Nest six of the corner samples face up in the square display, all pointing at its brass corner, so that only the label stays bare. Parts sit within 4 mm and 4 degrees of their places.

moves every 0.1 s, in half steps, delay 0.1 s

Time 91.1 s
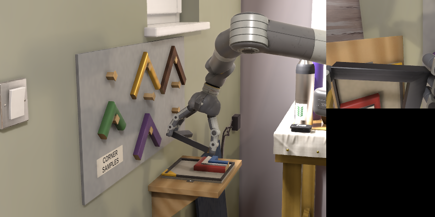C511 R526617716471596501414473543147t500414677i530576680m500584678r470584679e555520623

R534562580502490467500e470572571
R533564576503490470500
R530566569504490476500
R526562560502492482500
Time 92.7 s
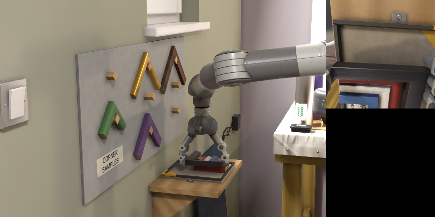C511 R536642739504600502406503533147t500414677i530576680m500584678r470584679e550545645

R502522500
R500522500
R500516500
R500510500
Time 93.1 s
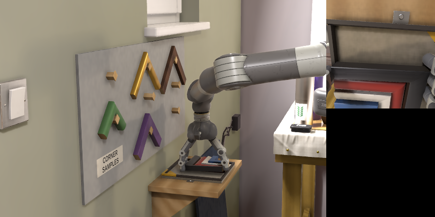C511 R536647739504600501406503533147t500414677i530576680m500584678r470584679e550547646

R504504501t500512503m500487503r500492502
R506500501
R507500504
R505500503
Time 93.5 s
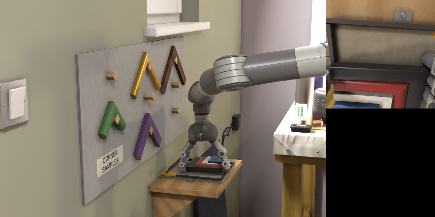C511 R537648740504600501406503533147t500414676i530576680m500584678r470584679e550548646

hold
R498498500
hold
hold
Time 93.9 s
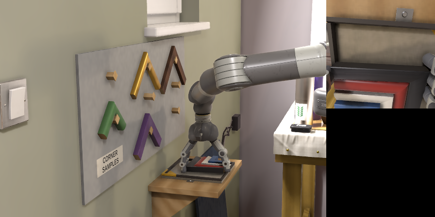C511 R537648740504600501406503533147t500414676i530576680m500584678r470584679e550548646

hold
R500500500t500506502m500494502r500496501
Rt500500501m500500501r500500501
Rt500499500i500502500m500502500r500502500
Rt500498500i500503500m500502500r500503500
Rt500497500i500505500m500503500r500503500
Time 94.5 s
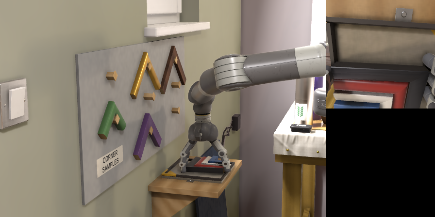C511 R537648740504600501406503533151t500412676i530577680m500586678r470586679e550548646

Rt500494499i500510499m500505499r500507498
Rt500489495i500520493m500514494r500515492
Rt500484491i500521490m500516492r500515491
Rt500486492i500516491
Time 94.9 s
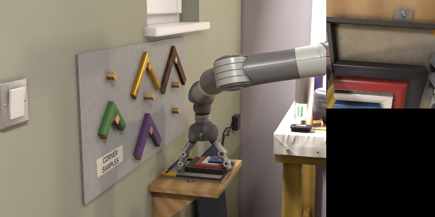C511 R537648740504600502406503533152t500405674i530592677m500595675r470597675e550548646

Rt500491494i500509494
Rm500502498
hold
hold
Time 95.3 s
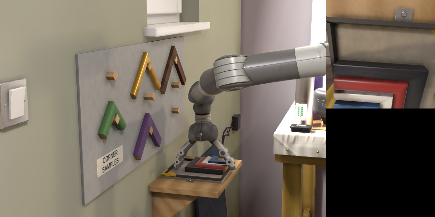C511 R537648740504600502406503533152t500394667i530604669m500604669r470604669e550548646

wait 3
R500490500
R500476500
R500454494500500502500
R498430485499502506500e499452481
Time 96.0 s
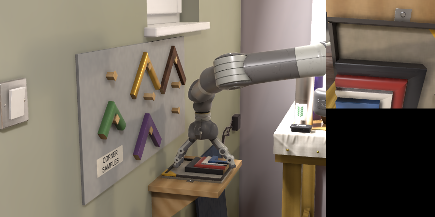C511 R537645740504600502406503533152t500393667i530604669m500604669r470604669e550546646

R498420475498506516500e499444469
R496424466498510526500
R493432461496514532500
R491436461496514534500
